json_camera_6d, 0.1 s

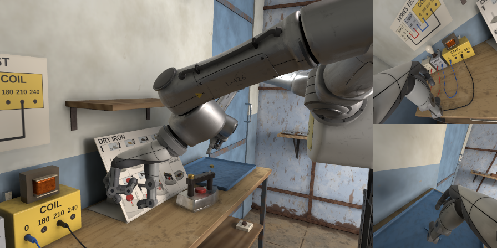R 111 139 1412, -43 83 35, 28 -24 93, 22, tips 15 24 122, 17 77 124, 7 47 80, -11 44 71. L -116 161 564, -19 98 9, 98 20 -9, 19, tips 16 -26 122, 17 -75 123, 6 -47 80, -11 -43 71. Base. Camera 448, 3 -99 -13
{"right": {"position": [0.111, 0.139, 1.412], "rotation": [-0.857, -0.500, 0.124, 0.276, -0.242, 0.930], "gripper": 0.022, "thumb": [0.015, 0.024, 0.122], "index": [0.017, 0.077, 0.124], "middle": [0.007, 0.047, 0.080], "ring": [-0.011, 0.044, 0.071]}, "left": {"position": [-0.116, 0.161, 0.564], "rotation": [0.108, -0.067, 0.992, 0.976, 0.197, -0.093], "gripper": 0.019, "thumb": [0.016, -0.026, 0.122], "index": [0.017, -0.075, 0.123], "middle": [0.006, -0.047, 0.080], "ring": [-0.011, -0.043, 0.071]}, "base": [0.000, 0.000, 0.000]}

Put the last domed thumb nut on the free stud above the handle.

{"right": {"position": [0.121, 0.146, 1.457], "rotation": [-0.897, -0.388, 0.211, 0.304, -0.196, 0.932], "gripper": 0.022, "thumb": [0.015, 0.024, 0.122], "index": [0.017, 0.077, 0.123], "middle": [0.007, 0.047, 0.080], "ring": [-0.011, 0.044, 0.071]}, "left": {"position": [-0.116, 0.161, 0.564], "rotation": [0.108, -0.066, 0.992, 0.976, 0.197, -0.093], "gripper": 0.019, "thumb": [0.015, -0.026, 0.122], "index": [0.017, -0.075, 0.123], "middle": [0.007, -0.047, 0.080], "ring": [-0.011, -0.044, 0.071]}, "base": [0.000, 0.000, 0.000]}
